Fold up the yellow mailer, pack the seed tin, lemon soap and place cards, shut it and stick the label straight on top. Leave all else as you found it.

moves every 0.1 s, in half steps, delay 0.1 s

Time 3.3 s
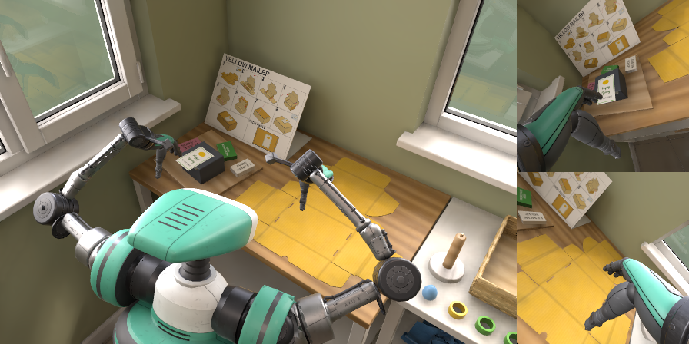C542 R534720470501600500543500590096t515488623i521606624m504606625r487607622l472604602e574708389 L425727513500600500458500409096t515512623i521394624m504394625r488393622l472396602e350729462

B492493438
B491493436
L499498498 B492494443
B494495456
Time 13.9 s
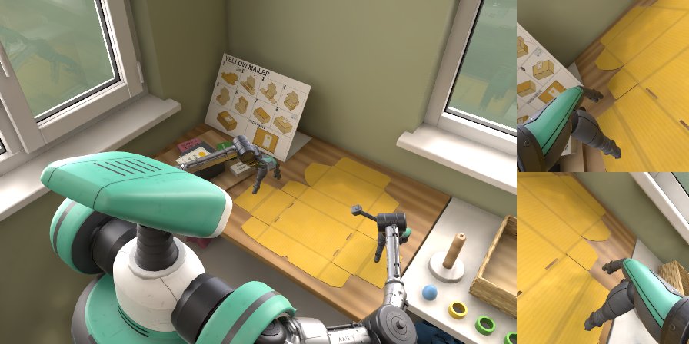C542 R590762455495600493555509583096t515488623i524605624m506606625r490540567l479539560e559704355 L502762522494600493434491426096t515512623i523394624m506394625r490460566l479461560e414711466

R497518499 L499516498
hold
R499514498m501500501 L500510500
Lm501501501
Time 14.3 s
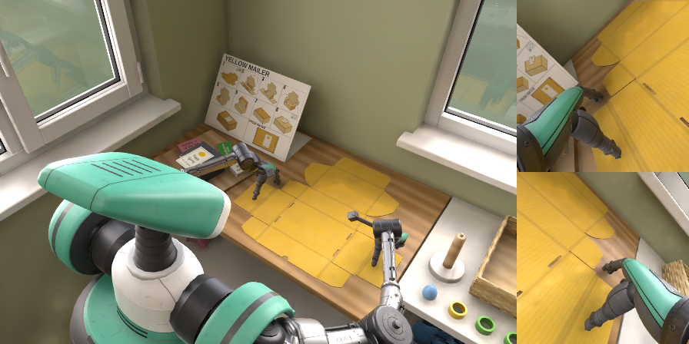C542 R589766455497600495556506583096t515488623i524605624m506607624r490540567l479539560e558705355 L502766521495600495433493426096t515512623i523394624m506392625r490460566l479461560e414712465

Lm501501501
R489510497 L499506489
R470502491m502500501 L501502470m501501501
R457498482 L491500453
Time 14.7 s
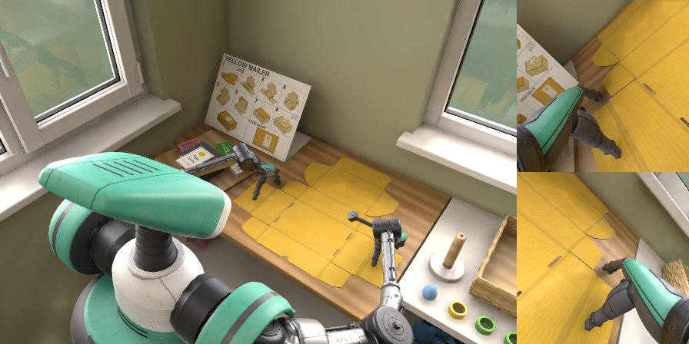C542 R589766455497600495556506583096t515488623i524605624m505608625r490540567l479539560e558705354 L502767521495600495434493426096t515512623i523394624m506392625r490460566l479461560e413713465

R454498467496498505500 L475498443497498504500m501503501
R458498458496496505500m501496501 L459500438496496502500m501504501
R460500453496494502500 L452500437496494502500i501500500e436500495
R462502452498492501500m500497501 L448500434496494502500m500504500
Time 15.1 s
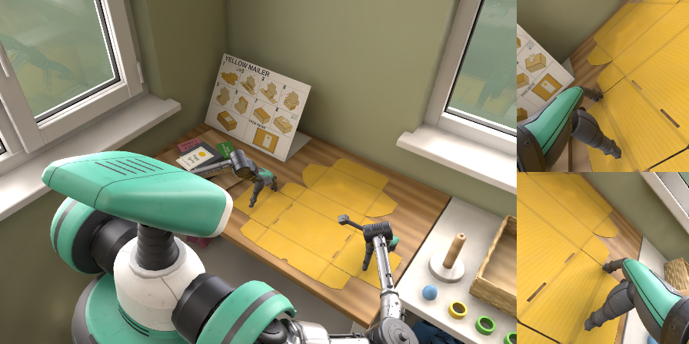C542 R581765450496600494555508583096t515488623i524606624m508608625r490540567l479539560e560706347 L498766511495600495435493425096t515512623i523394624m507392625r490460566l479461560e405715464

R461502450498492501500m499497501 L447502433496494502500
R460502449497492504500 L445502429496494502500
R457502448497494504500 L444502427499494503500
R458502450496494502500 L445502429499494503500m500502501
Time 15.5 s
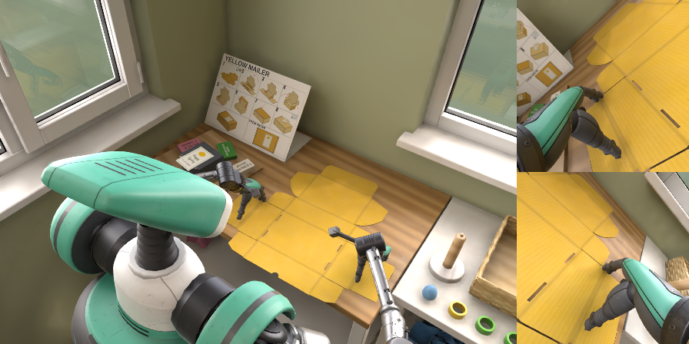C542 R573765440496600493551507586096t515488623i524606624m507607626r490540567l479539560e561706336 L488766498495600494438492422096t515512623i524394624m507394625r490460566l479461560e391714462

R460502453498494501500e505486457 L449502432496494502500
R465502458498494501500m500497500 L454502438496494502500m500502501
R470502464499494503500 L461504446
R487490480 L472492472497496504500
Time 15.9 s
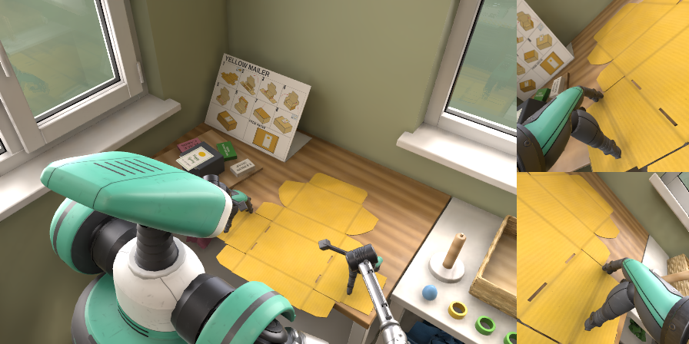C542 R566765431497600493547507588096t515488623i524606624m506606626r490540567l479539560e562704327 L478766485496600494442493419096t515512623i524394624m507393625r490460566l479461560e380712458

R514468502 L487470509
R526460516m499500500 L498462530m499501500
R518474513m500502500 L502476521m499499499
R505494504 Lm500498499
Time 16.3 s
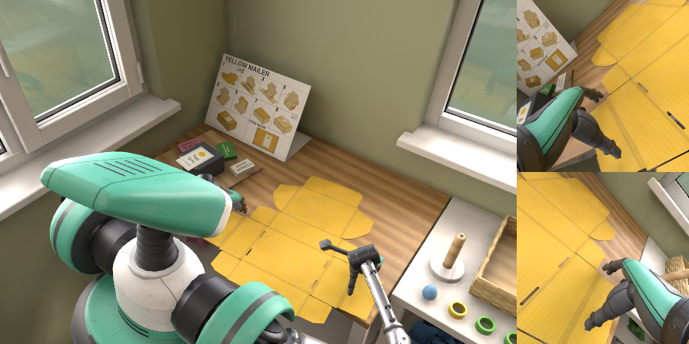C542 R566760429496600493546508589096t515488623i524606624m506604626r490540567l479539560e563701325 L474761484495600494443492418096t515512623i524394624m507396626r490460566l479461560e377709459

hold
hold
L500498500
hold
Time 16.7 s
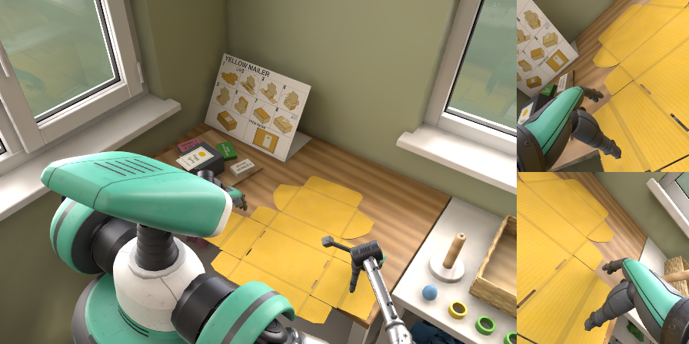C542 R567760430496600493546508589096t515488623i524606624m506606626r490540567l479539560e563701326 L474760484494600493443491418096t515512623i524394624m506394625r490460566l479461560e377709459

R471498506502496499500 L506496517496496488500
R417496514507490496500 L519492546488488468500
R373494520512486494500 L528490571482482453500e482488496
R356494522515484494500 L531490581479480446500
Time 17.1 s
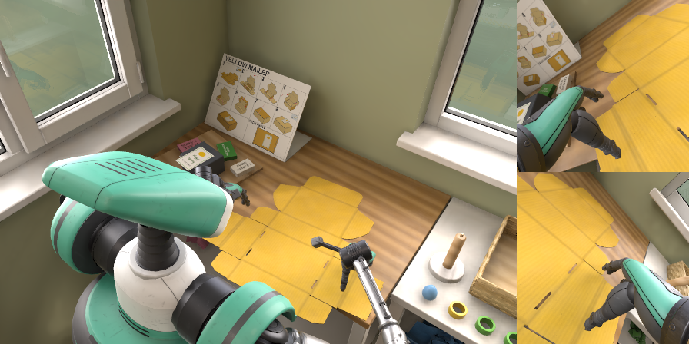C542 R557759432498600496542505591096t515488623i524606624m506606626r490540567l479539560e562703326 L478760490508599488446494416096t515512623i524394624m507394625r490460566l479461560e376708459

R357496524515484494500 L532492585481482445500
R361500522515484494500e482540539 L537498585481484445500
R364508525515486494500 L543504588481488442500
R366520529514490497500 L546508593483490441500
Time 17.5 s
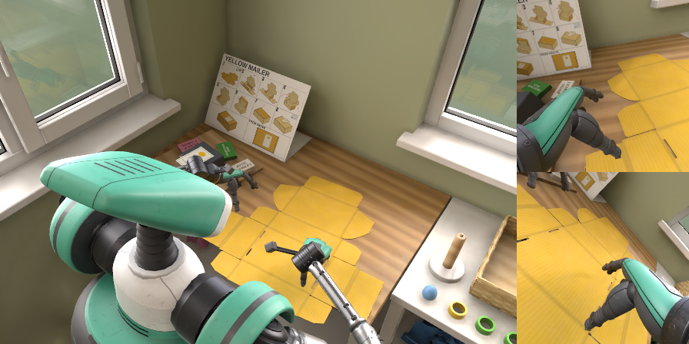C542 R529758437502600507532493595096t515488623i524606624m506606626r490540567l479539560e559710332 L486758506545586477455500411096t515512623i524394624m507394625r490460566l479461560e376709458

R396522525510494497500 L547512600486492442500e568552496
R446512512506496499500 L545516600487494444500e600572484
R487508500510498497500 L538516582490494451500e608568478
R500514491524500494500 L524512542496496471500
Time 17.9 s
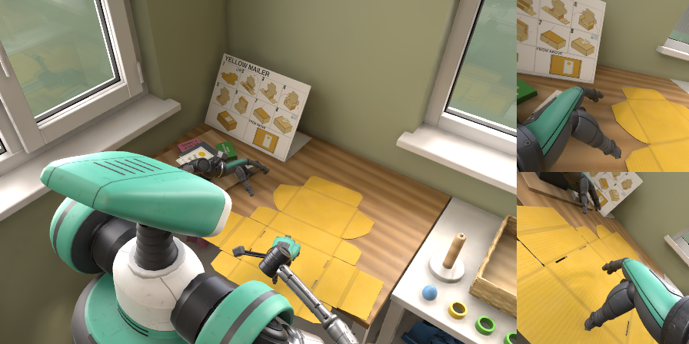C542 R511761441504599514528486595096t515488623i524606624m506606626r490540567l479539560e553719340 L497760525575559470459506409096t515512623i524394624m507394625r490460566l479461560e389719457

R498518483541500488500
R493516479554500483500e482522426
R493512479559500483500
R495514482557500484500
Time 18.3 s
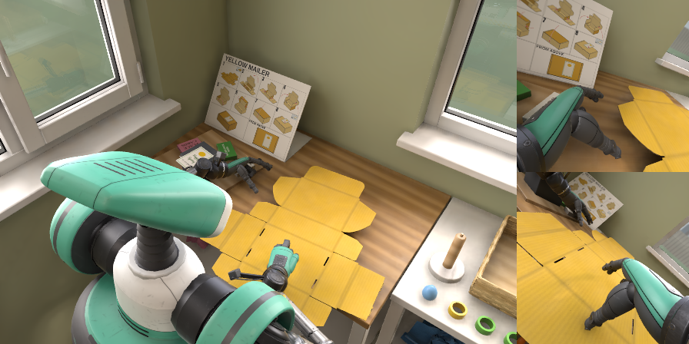C542 R511764440513590542526456586096t515488623i524605624m506606626r490540567l479539560e551722330 L499761527580553471460509409096t515512623i524394624m507394625r490460566l479461560e398724455

R497512486547498487500 L512500494
R498510492528498492500 L542502472498504496500
R501504497 L568502454497508495500
L582504444496510493500
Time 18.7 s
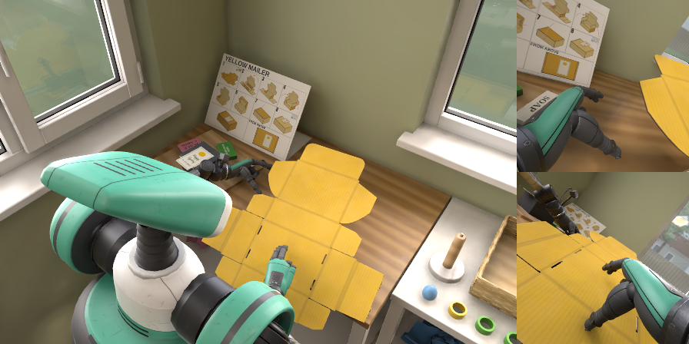C542 R511765438518575564521433572096t515487623i524605624m506606626r490540567l479539560e545726320 L504761524580552469459509409096t515512623i524394624m507394625r490460566l479461560e399725455

L581502447497508495500
L580504445497508495500
R502500504492500502500 L568500453497506495500
R505498513469502509500 L540500473498504496500
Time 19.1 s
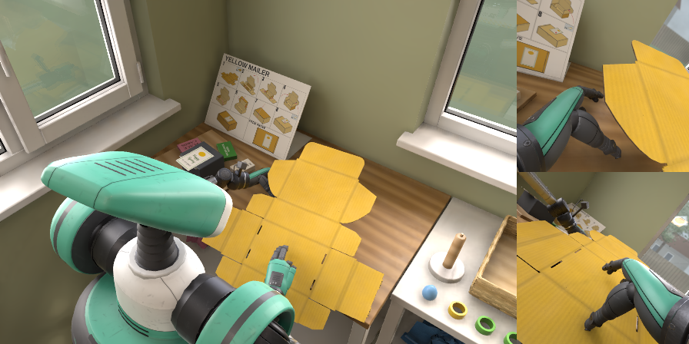C542 R511765438518575564521434572096t515487623i524605624m506606626r490540567l479539560e545726320 L520762513580548463454509412096t515512623i524394624m507394625r490460566l479461560e408728453

R507496521447502514500e529480557
R505498522433500519500e534472579
R505502522430498521500e530472593
R508506525424498523500e518474605
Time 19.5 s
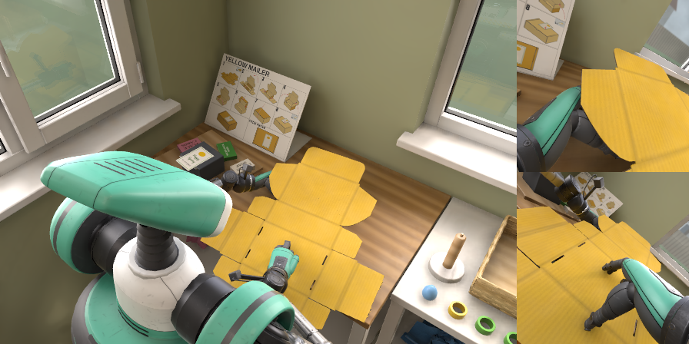C542 R512766441510594532527466590096t515487623i524605624m506606626r490540567l479539560e550723330 L524762510580547462453509412096t515512623i524394624m507394625r490460566l479461560e412728452

R511508526426500522500e506476607
R508508516449500515500 L501498502
Rm501502500
R500516496 Lt503501500
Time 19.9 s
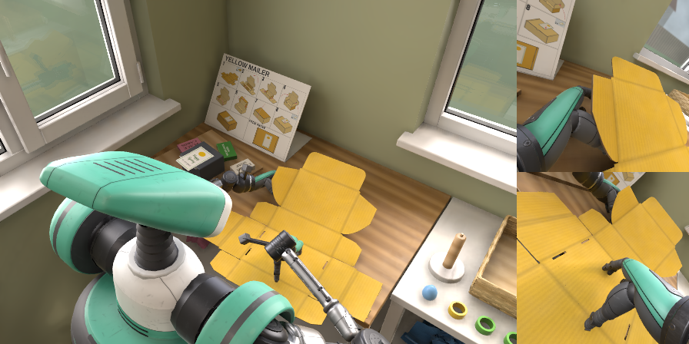C542 R513765444499600494528506596096t515487623i524605624m506604625r490540567l479539560e552718348 L523762510580546462453509412096t513512623i524394624m507394625r490460566l479461560e412729452

Rm501503501
Rm501503501 Lt504501500
L498482496504504498500
Rm501504501 L493452486512512494500e474494507
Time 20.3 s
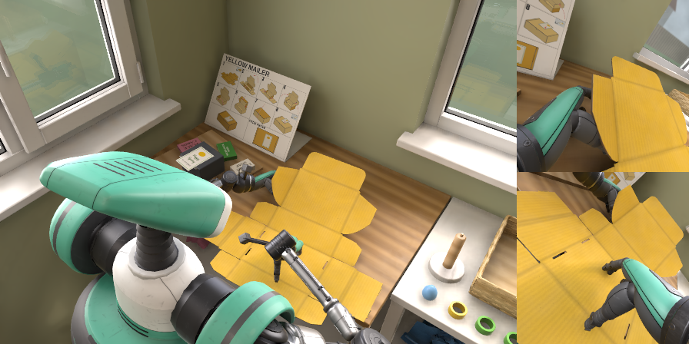C542 R513765444499600494528506596096t515487623i524605624m506605625r490540567l479539560e552718349 L523761510580547462453509412096t514512623i524394624m507394625r490460566l479461560e412729452

L481436472514514493500
Rm501505501 L470438455t505502499
Rm502505501 L463454441t505503499
Rm502506501 L460470431t505504499
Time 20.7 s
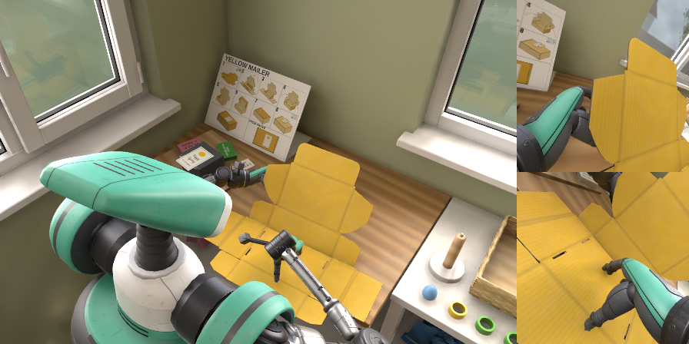C542 R513765443499600495528505596096t515487623i524605624m506605625r490540567l479539560e552718348 L519750504579546460448518417096t513509624i524394624m507394625r490460566l479461560e403728452

L460488431t505505499
L462504432t506506498
Rm502506500 L467516440498502501500t503506498
Rm502506500 L472526449t502507498
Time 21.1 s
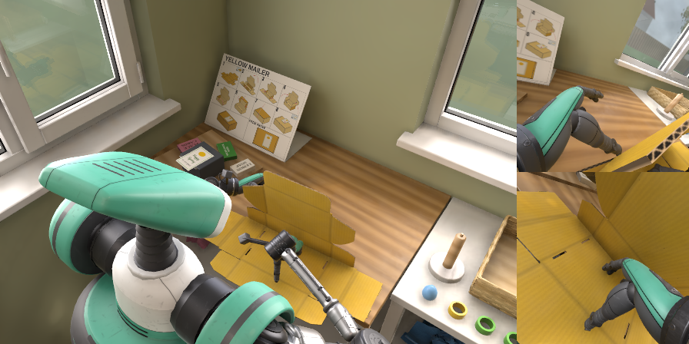C542 R513765443499600495528505596096t515487623i524605624m506605626r490540567l479539560e552718348 L511748490579546461448518416096t518510624i524394624m507394625r490460566l479461560e387725450

Rm502507500 L490512489t500506498
L518486544t499506498
Rm502507499 L530484588t497505498
L518512601500500500500t496503499
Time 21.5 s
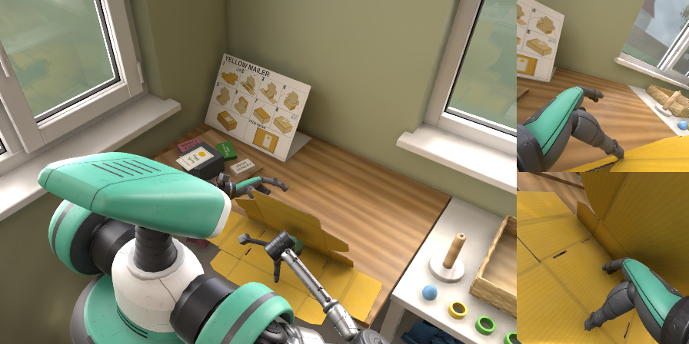C542 R513765443499600495528505596096t515487623i524605624m506606626r490540567l479539560e552718348 L510748491579546460447517417096t519514622i524394624m507394625r490460566l479461560e384725449

L488546590t496502499
L456566572t497500500
L443550538t498498500
L453512500t499497501e460500489
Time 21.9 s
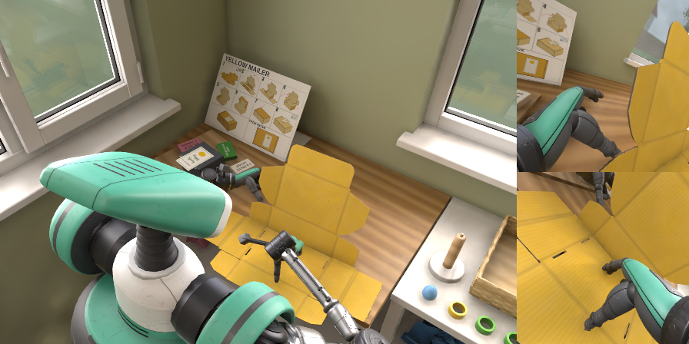C542 R513765443499600495528505596096t515487623i524605624m506606625r490540567l479539560e552718348 L506757507579546459447517417096t515515622i524394624m507394625r490460566l479461560e396729449

Rm502508500 L470480464e436488490
L484470438e432482490
L505474427t501501500e447482494
L529480429t502502499
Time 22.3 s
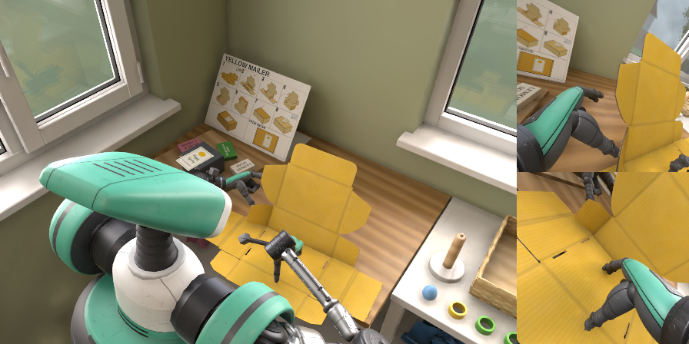C542 R513765443499600495528505596096t515487623i524605624m506606626r490540567l479539560e552718348 L500753499579547460448517417096t513511623i524394624m507394625r490460566l479461560e385728447

Rm502508499 L547490442t503502499
L559498461
L561508480t504501500
L559514497
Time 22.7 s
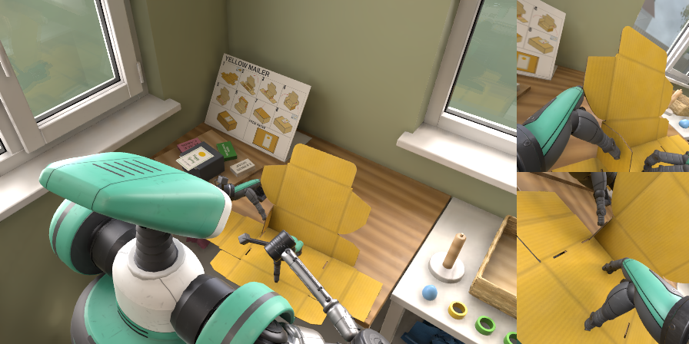C542 R513765443499600495528505596096t515487623i524605624m507610625r490540567l479539560e552718348 L510751488579546460448518417096t514513622i524394624m507394625r490460566l479461560e383726448

L514518518i499500500
Rm501496502 L445518542
Rm500493502 L386518563
Rm500491502 L361516576t499499500
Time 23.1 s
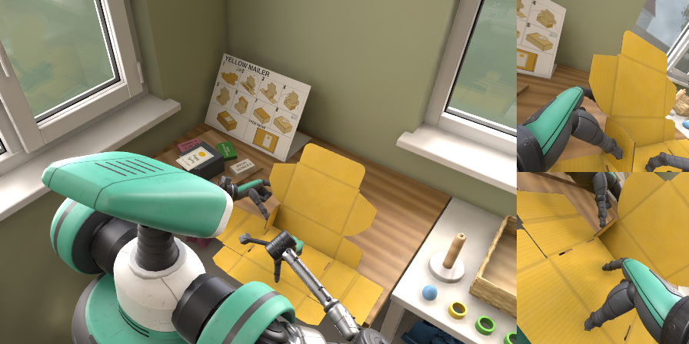C542 R513765444499600495528506596096t515487623i524606624m508617623r490540567l479539560e552718349 L507755493579546460447517417096t517513623i523394624m507394625r490460566l479461560e387728448

Rm500488503 L392512560t498499500
Rm500487503 L447506532
Rm500485504
Ri500501500m500483504
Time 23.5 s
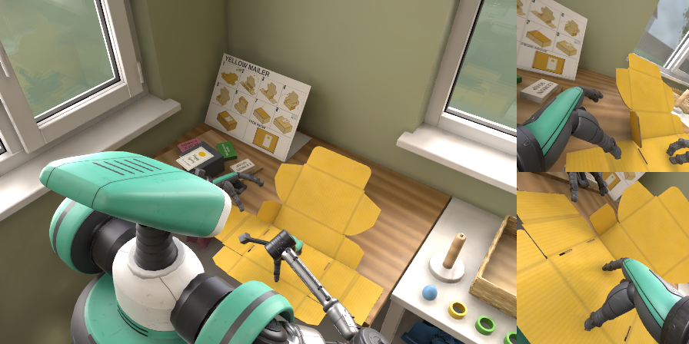C542 R513765444499600494528506596096t515487623i524605624m507616623r490540567l479539560e552718349 L489757503579546460447517417096t515512623i523394624m507394625r490460566l479461560e380728443

Rm500482504 L500498500
Rm499481504
Rm499480503
Rm499480503
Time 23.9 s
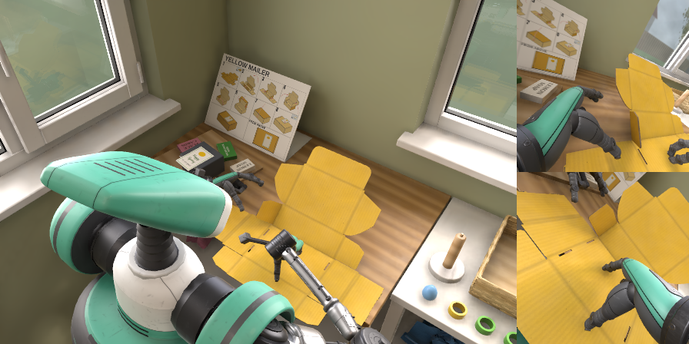C542 R513765444499600495528505596096t515487623i524605624m507612624r490540567l479539560e552718349 L489757503579546460447517417096t515512623i523394624m507394625r490460566l479461560e380728443

Rm500481503
hold
Rm500484502
hold
Rm499485502
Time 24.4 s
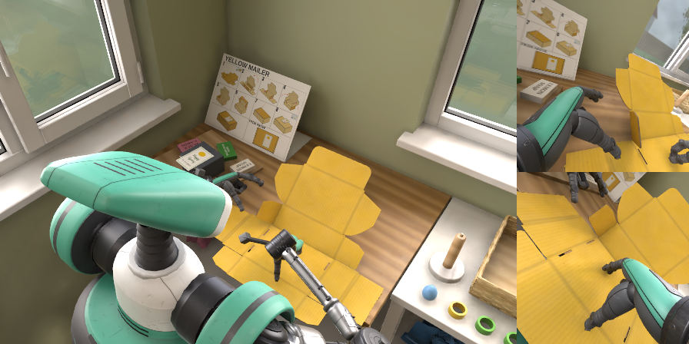C542 R513765444499600495528505596096t515487623i524605624m507606625r490540567l479539560e552718349 L489757503579546460447517417096t515512623i523394624m507394625r490460566l479461560e380728443

Rm499488502
Rm499489502 L492500488503504501500
L464500451507514501500e459492478
Rm500490503 L436498416512522501500e431486457
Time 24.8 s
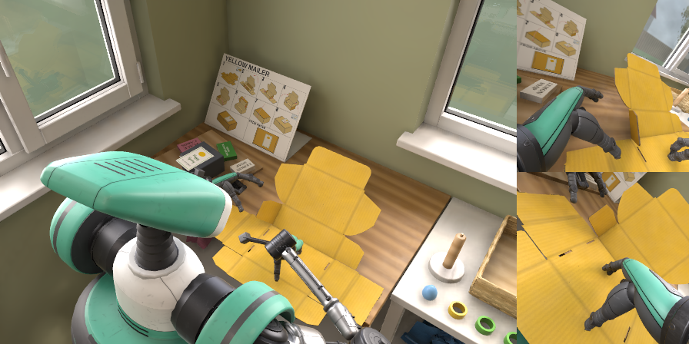C542 R513765444499600495528505596096t515488623i524605624m506603625r490540567l479539560e552718349 L488757501578547459446518418096t515512623i523394624m507394625r490460566l479461560e379728443

Rm500491503 L424498395513526500500e423482443
R505512488491504505500m500492502 L423498391512526498500e429484436
R525494483485514506500m500492502 L429500388511524494500e436486425
R535478475480520508500m499493501 L434504385511522490500e447492415
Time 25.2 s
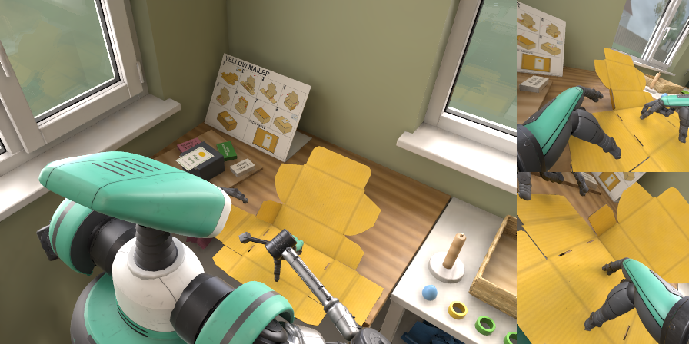C542 R513764443498600494528507596096t515488623i524605624m507603626r490540567l479539560e552718348 L472756480571551451434525430096t515512623i523394624m507394625r490460566l479461560e365724432

R517476468475514508500 L438504384510520488500
R491486469475506508500m500507499 L440510380510518484500
R485504479m500509498 L447518379506516477500
R492516493m500508498 L454528380505514470500e505512387
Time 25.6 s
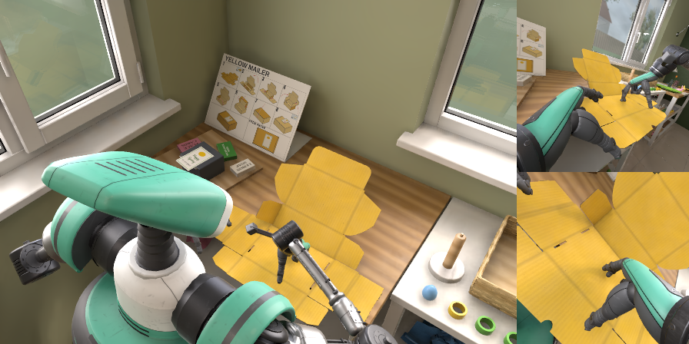C542 R515761437492597478535523591096t515488623i524605624m506600627r490540567l479539560e553716349 L460758456569548446428536440096t515512623i523394624m507394625r490460566l479461560e355723413

R499522498498500501500 L462538382506512468500e515512398
R502520499 L472550389504510469500e524514416
R501520497m501504500 L488570407502508474500e536524443
L504588430502506483500e545534470
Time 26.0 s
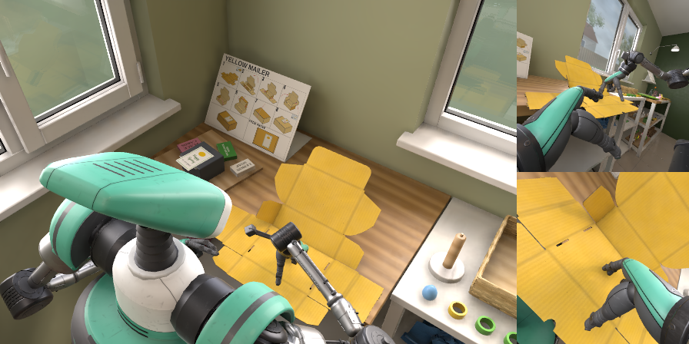C542 R515763437492597479535522591096t515488623i524605624m506602625r490540567l479539560e553717349 L453765433574535443434553447096t515512623i523394624m507394625r490460566l479461560e357725392

Rm501506501 L520608451502504490500e555544494
Rm501507501 L534604469e559546510
Rm501508501 L556564491e551540516
Rm501509500 L572524508e541530519
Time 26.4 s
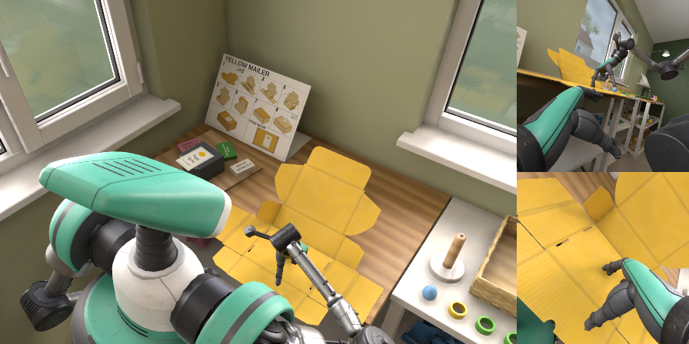C542 R515763437493598480536521591096t515488623i524605624m506602625r490540567l479539560e553716349 L458785423575530441437558448096t515512623i523394624m507394625r490460566l479461560e368734389

Rm501510500 L580504515
Rm501510500 L574494513
Rm501511500 L552474505
R502516499489500506500m501512500 L529454496500498504500
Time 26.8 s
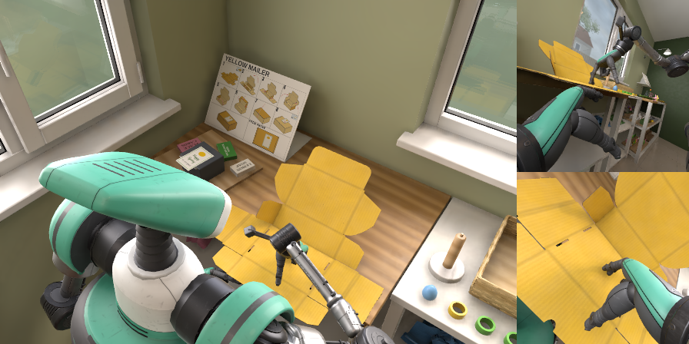C542 R515763437493598480536521591096t515488623i524605624m506602625r490540567l479539560e553717349 L473785425575530441436558449096t515512623i523394624m507394625r490460566l479461560e377739393

R505510504476500510500m501513499 L516440492498500514500i501500500
R507504510461500516500m501514499 L516430496500500522500
R508500516448500522500m501514498 L516420510501502529500
R512500519442500523500m501513498 L518418522502504530500m503497499e434462563
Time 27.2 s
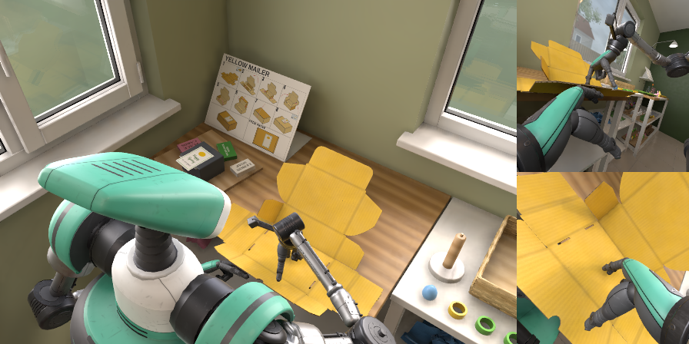C542 R515760438487593466534536587096t515488623i524605624m507605626r490540567l479539560e552716354 L476774424571538441430549448096t515512623i524394624m504396626r490460566l479461560e371736391

R512502519442500523500 L525424535505504531500m503496499
R510504515447500520500 L529436543507504530500m503495499
R506510508463502515500m500514498 L535448550507504530500
R503514501478502509500 L536464551506504529500m501495499
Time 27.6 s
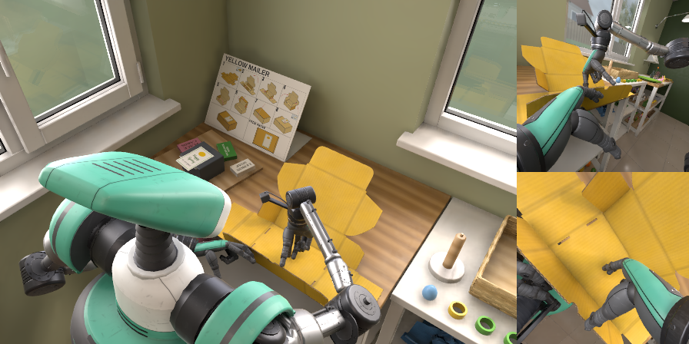C542 R516756441476575438527566570096t515488623i524605624m507605625r490540567l479539560e547711370 L480760431559555441419534451096t515512623i524394624m508395626r490460566l479461560e360729408

R502516495m500515498 L535484550503502519500m499496499
L528498542
R500516491493500504500 L516502526m498496499
Rm500515497 L506502511500500500500
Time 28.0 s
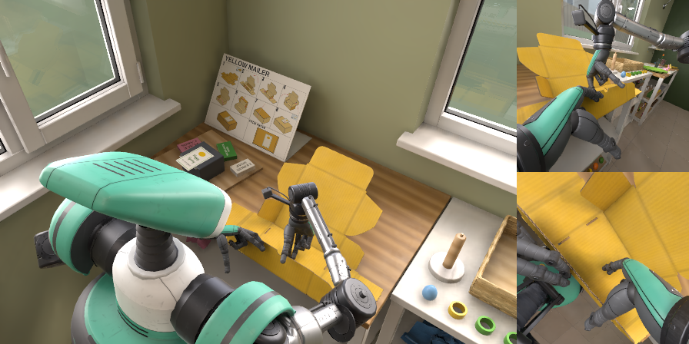C542 R516756442475572435526569567096t515488623i524605624m507605626r490540567l479539560e545710374 L486757440551562441415526453096t515512623i524394624m508394626r490460566l479461560e363726426

Rm500515497 Lm498496499
R501518493m500515497 Lm498496499
Lm497496499
R499524489505502497500 L498500501
R497530481524502490500m499516497 L496500500498500501500
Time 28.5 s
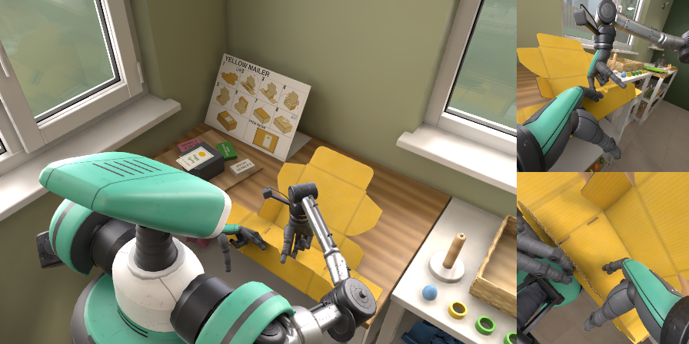C542 R516756442475572435526570567096t515488623i524605624m507606625r490540567l479539560e545710374 L486757441551562441415526454096t515512623i524394624m507394625r490460566l479461560e364727427

R493536474539502484500 L495500498498502501500
R492538472544502484500 L494500497
R493540474542502485500m499520496e525520422 L494502497500502500500
R493542477539502484500 L493502499501504502500m499499499
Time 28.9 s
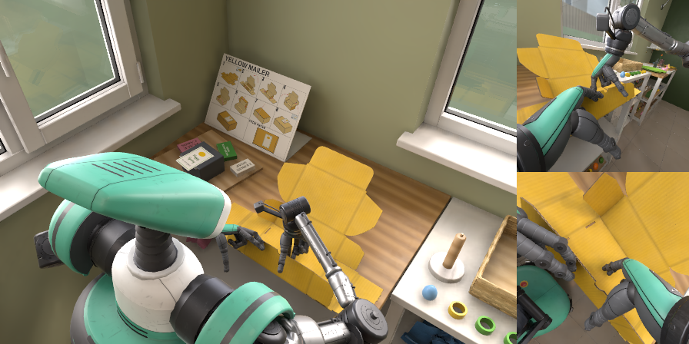C542 R515759439484589457533546582096t515488623i524605625m506603626r490540567l479539560e550714361 L485757440551562440415526455096t515512623i524394624m506391625r490460566l479461560e363726426

R493542479539502484500m500521495 L468508499m499500500
R493542479540502486500 L434514498m499501500
R495536482527502491500 L413518515493500504500
R494522489510502497500m500502500 L412514543486502507500m499501500
